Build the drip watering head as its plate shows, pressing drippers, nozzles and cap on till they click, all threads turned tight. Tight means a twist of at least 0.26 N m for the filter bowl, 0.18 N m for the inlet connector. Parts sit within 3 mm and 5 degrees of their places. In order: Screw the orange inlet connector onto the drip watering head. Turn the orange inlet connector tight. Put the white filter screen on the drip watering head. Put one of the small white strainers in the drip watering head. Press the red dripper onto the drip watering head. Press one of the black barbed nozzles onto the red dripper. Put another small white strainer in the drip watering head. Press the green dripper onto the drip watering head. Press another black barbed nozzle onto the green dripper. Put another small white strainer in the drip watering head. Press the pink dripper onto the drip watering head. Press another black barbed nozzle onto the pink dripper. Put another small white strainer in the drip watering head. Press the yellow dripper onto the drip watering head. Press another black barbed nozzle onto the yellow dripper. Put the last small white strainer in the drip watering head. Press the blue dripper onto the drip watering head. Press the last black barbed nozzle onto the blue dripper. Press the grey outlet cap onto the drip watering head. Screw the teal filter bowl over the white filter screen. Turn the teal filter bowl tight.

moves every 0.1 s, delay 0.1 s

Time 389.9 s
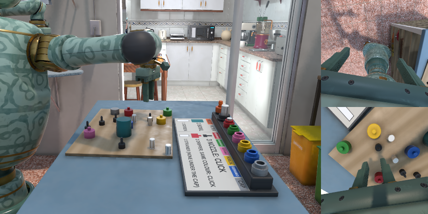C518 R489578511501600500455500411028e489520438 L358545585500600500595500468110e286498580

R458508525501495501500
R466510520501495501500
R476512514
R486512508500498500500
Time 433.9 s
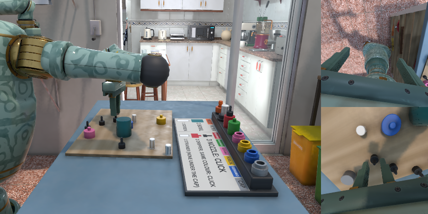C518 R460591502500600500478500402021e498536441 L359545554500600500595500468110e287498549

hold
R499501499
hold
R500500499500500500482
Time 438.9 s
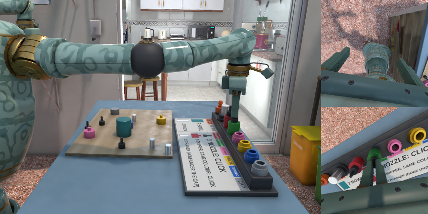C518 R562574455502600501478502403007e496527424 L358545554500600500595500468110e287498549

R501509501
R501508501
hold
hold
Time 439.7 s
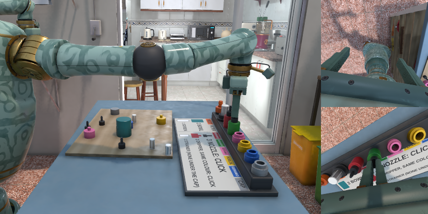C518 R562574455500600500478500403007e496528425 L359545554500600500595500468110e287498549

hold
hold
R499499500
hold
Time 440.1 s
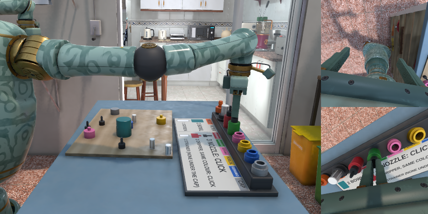C518 R562574455500600500478500402007e497528425 L359545554500600500595500468110e287498549

hold
hold
R500499500500500500512
hold
hold
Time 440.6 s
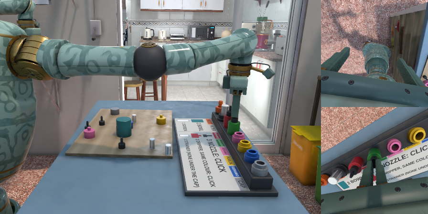C518 R562574455500600500478500402013e497528425 L359545554500600500595500468110e287498549

hold
hold
R498492501
R495483502
R486480508
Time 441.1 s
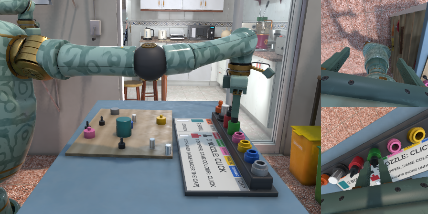C518 R562572455500600500478500403019e497528425 L359545554500600500595500468110e287498549

R474484515500500500511
R462493520
R455500523
R453505524
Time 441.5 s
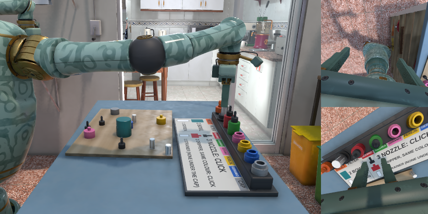C518 R552566461501600500478500403030e494521418 L359545554500600500595500468110e287498549

R453507524
R453508525e496499491
R453508525e499504496
R454508525
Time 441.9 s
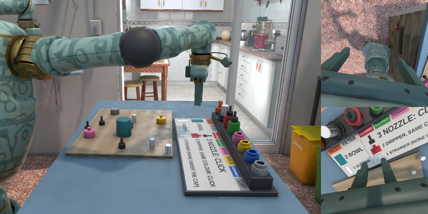C518 R532569471501600500478500403030e491518411 L359545554500600500595500468110e287498549

R454508525
R454509525
R453509526
R454509525
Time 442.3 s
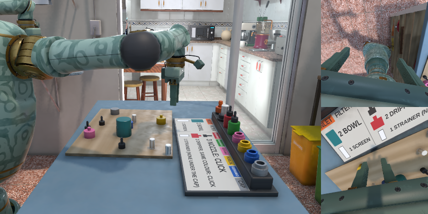C518 R513573481500600500478500403030e492520412 L359545554500600500595500468110e287498549

R454509525
R454510525
R455512524
R461514521
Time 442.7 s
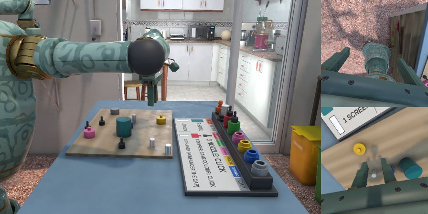C518 R494577492500600500478500403030e495525420 L359545554500600500595500468110e287498549

R467514518
R477515512
R486514507
R493509503
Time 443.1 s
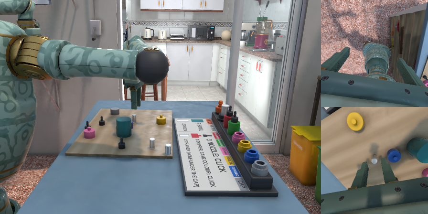C518 R480583500500600500478500403030e497531429 L359545554500600500595500468110e287498549

R498504501
R500500500500500500500
hold
hold
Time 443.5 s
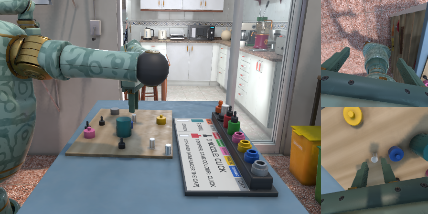C518 R478585500500600500478500403030e497533431 L359545554500600500595500468110e287498549

R500507499
R500514499500500500495
R500513499
R500509500
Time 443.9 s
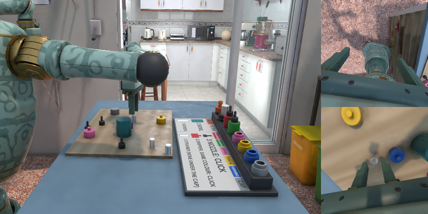C518 R478588500500600500478500403026e497533430 L359545554500600500595500468110e287498549

hold
R500501500
hold
R500500499500500500488
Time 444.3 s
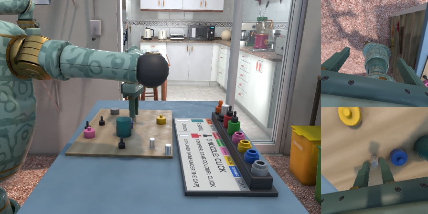C518 R478591501500600500478500403025e497534431 L359545554500600500595500468110e287498549

hold
hold
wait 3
R501490499
R503480497
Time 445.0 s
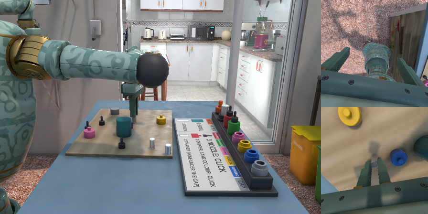C518 R478591500500600500478500403016e497534430 L359545554500600500595500468110e287498549

R510473492
R519472486
R529475479
R536480473
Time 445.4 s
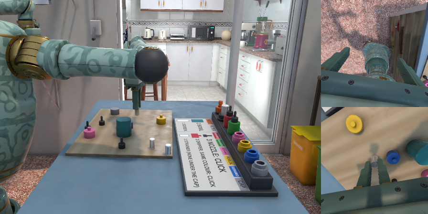C518 R483581497500600501478500403016e497529426 L359545554500600500595500468110e287498549

R539485470e489480469
R541489470e489485474
R541492471
R541493470
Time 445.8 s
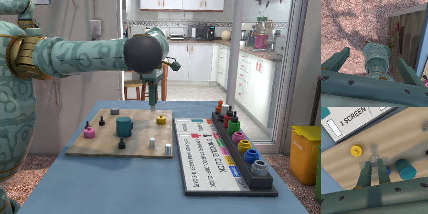C518 R499574486499600501478500403016e492521413 L359545554500600500595500468110e287498549

R541493469
R542493469
R542494469
R541494470
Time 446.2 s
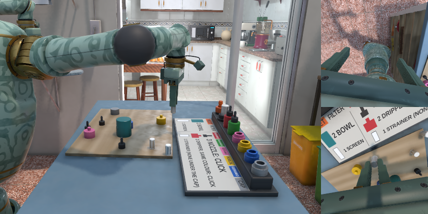C518 R517571473499600501478500403016e488515406 L359545554500600500595500468110e287498549

R541494470e499497499
R542493470e501499502
R542494470e503501505
R541494470e504501508
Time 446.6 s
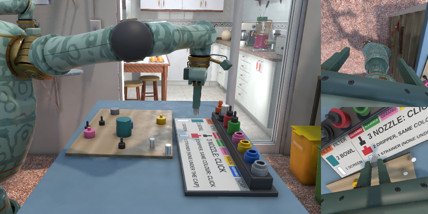C518 R535569460499600500478500403016e487514405 L359545554500600500595500468110e287498549

R542495470e506504512
R541497471
R537502475
R530506479
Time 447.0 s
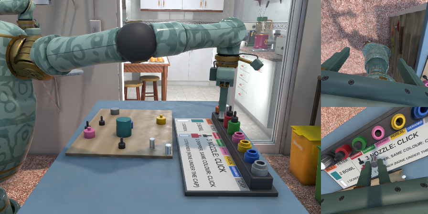C518 R552566447499600500477500403016e490515410 L359545554500600500595500468110e287498549

R520510486
R512511492
R506508497
hold
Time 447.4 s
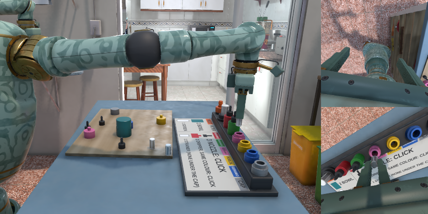C518 R562570440499600500478500403016e494520417 L359545554500600500595500468110e287498549

R500500500
hold
R499500500
R499504500
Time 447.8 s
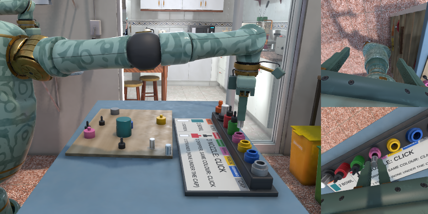C518 R562571440500600500478500403016e494520418 L359545554500600500595500468110e287498549

R499507500
R499508501
R500508501
R500510500
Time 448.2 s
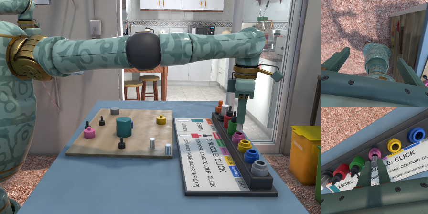C518 R562573440500600500477500403016e494520417 L359545554500600500595500468110e287498549

R500511499
R499512500
R500513500
R500511500
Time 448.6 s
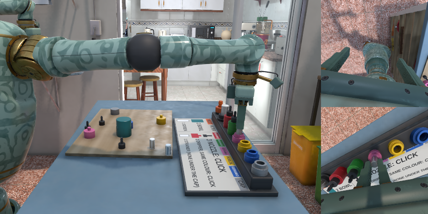C518 R562578440500600500477499403016e494521417 L359545554500600500595500468110e287498549

R500508500
hold
hold
hold
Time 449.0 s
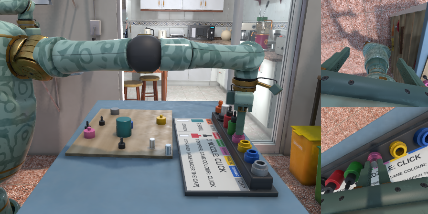C518 R562582440500600500477500403016e494522417 L359545554500600500595500468110e287498549

R500500500501500500512
hold
R500499500
hold
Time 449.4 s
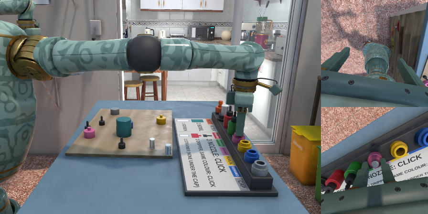C518 R562582440500600500478500403028e494522417 L359545554500600500595500468110e287498549

R498494500
R496486501
R489480506
R477481513
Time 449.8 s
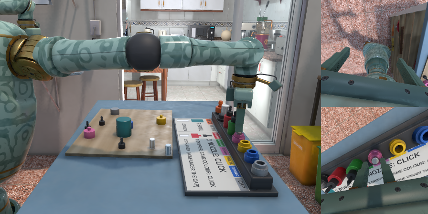C518 R561578441500600500477500403028e494521416 L359545554500600500595500468110e287498549

R466485519500499500500e487484476
R457491522e486487475
R454496524500500500500e487489479
R453499525e489492484
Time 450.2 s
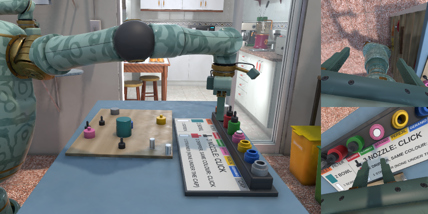C518 R546573449501600500478500402028e489514407 L359545554500600500595500468110e287498549

R452501526e492495488
R452503526500500501500e494498491
R455504524e497500495
R462505521e499502498
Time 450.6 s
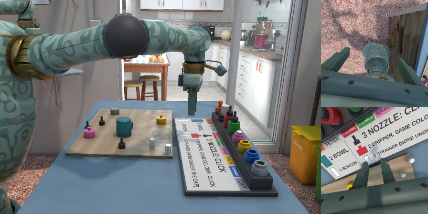C518 R526574460501600500478500402028e485511401 L359545554500600500595500468110e287498549

R471505516e501504500
R479507512e501503500
R487506507
R494503503
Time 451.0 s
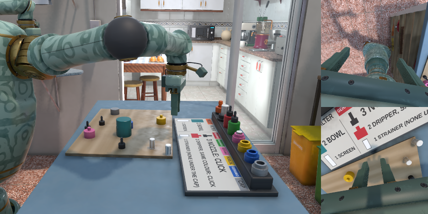C518 R515576466501600500478500402028e485512401 L359545554500600500595500468110e287498549

hold
hold
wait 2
B499500500
B494498500
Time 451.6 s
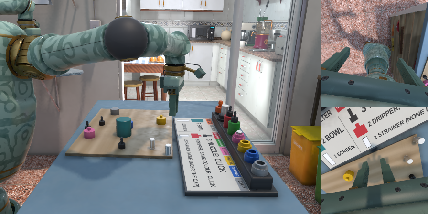C518 R514577467500600500478500402028e485512401 L359545554500600500595500468110e287498549

B483494500
B471489500
B461486500
B454483500
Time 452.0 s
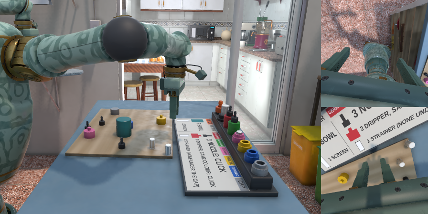C518 R515577458500600500478500402028e485512394 L359545546500600500595500468110e288498542

R499500499 B451482500
B452483500
B456484499
B464487499
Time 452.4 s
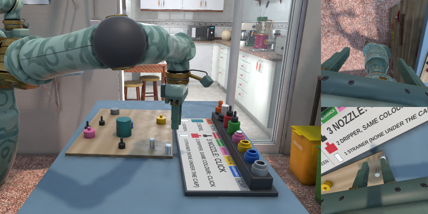C518 R515577435500600500478500402028e486512373 L360545523500600500595500468110e288498521

B474491500
B486495500
hold
hold
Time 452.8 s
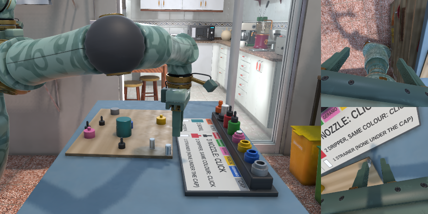C518 R516577425500600500478500402028e486512360 L360545513500600500595500468110e289498509

hold
hold
R498499499
R493496503
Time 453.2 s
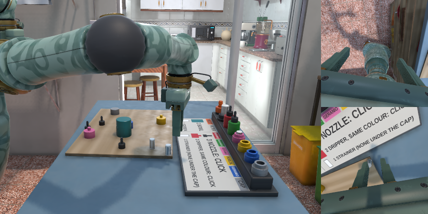C518 R516577425500600500478500402028e486512360 L361545514500600500595500468110e289498509

R486493508500499500500
R475494513500498500500
R465498518500497500500
R458501522500497500500
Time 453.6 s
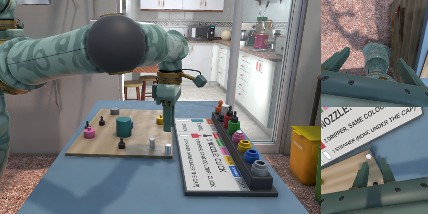C518 R508575430500600500480500402028e486512361 L361545514500600500595500468110e289498509

R454502524500497500500
R452502525
R452502526500498501500
R452503526500497501500
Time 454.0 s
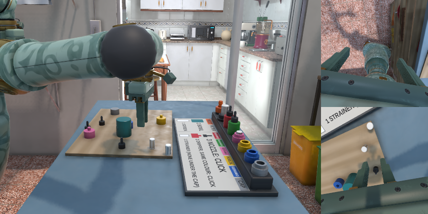C518 R488576440501600500483500401028e490516367 L361545514500600500595500468110e289498509

R451503526500497501500
R451503526500497501500
R452503526
R452504525501497500500e507534558
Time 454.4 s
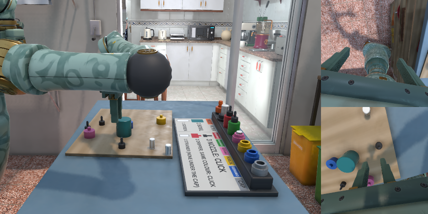C518 R468577451500600500488500401028e498528383 L361545514500600500595500468110e289498509

R453506525501497500500e501528561
R458508522500497500500
R466511518500497501500
R477513512
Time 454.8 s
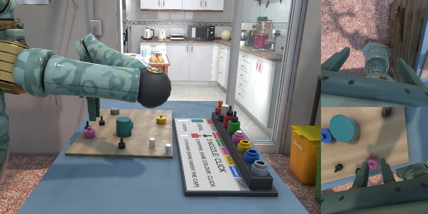C518 R449580461501600500492500400028e498540409 L361545514500600500595500468110e289498509

R487513506500499501500
R494508502
R498503500500499500500
hold
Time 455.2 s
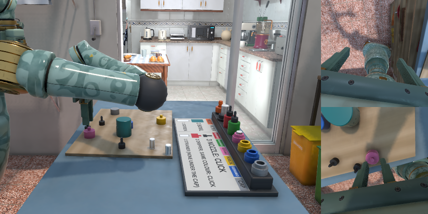C518 R444585464500600500493500400028e496545417 L361545514500600500595500468110e289498509

R500499500
R500500500
R500508501
R500515502500500500492
R500515503
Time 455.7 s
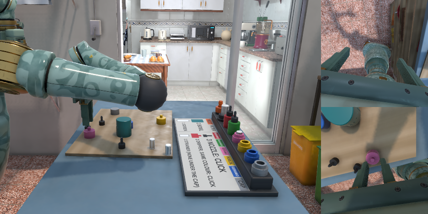C518 R444586464500600500494500400028e496546417 L361545514500600500595500468110e289498509

R500511502
hold
hold
hold
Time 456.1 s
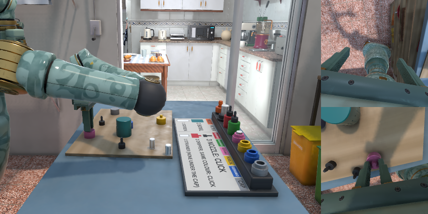C518 R444591465500600500494500400020e496548416 L361545514500600500595500468110e289498509

R500500500500500500480
hold
hold
hold
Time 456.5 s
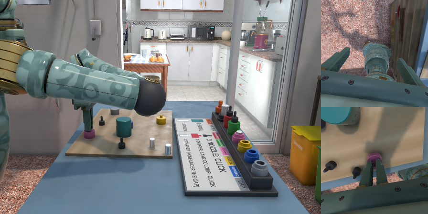C518 R444591465500600500494500400008e496548416 L361545514500600500595500468110e289498509

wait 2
R501490499
R503478498
R511469497
R520466495
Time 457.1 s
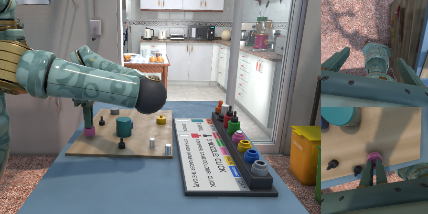C518 R445587465500600500494500400008e496546416 L361545514500600500595500468110e289498509

R533469492
R544476490500500500500
R550483489
R552488488
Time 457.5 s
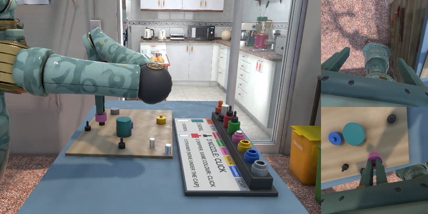C518 R458574462500600500494500400008e499537405 L361545514500600500595500468110e289498509

R553492488
R554495488
R554496488
R554496488
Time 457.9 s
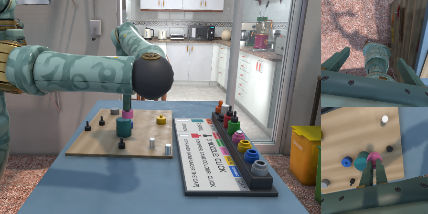C518 R480570457499600500494500400008e499530389 L361545514500600500595500468110e289498509

R554495488
R554495489
R553496489
R553496489
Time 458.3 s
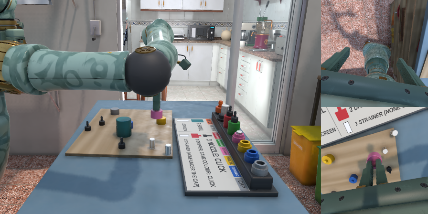C518 R504568452499600500494500400008e497526382 L361545514500600500595500468110e289498509

R554496488
R554496488500500499500
R554496489
R554496490
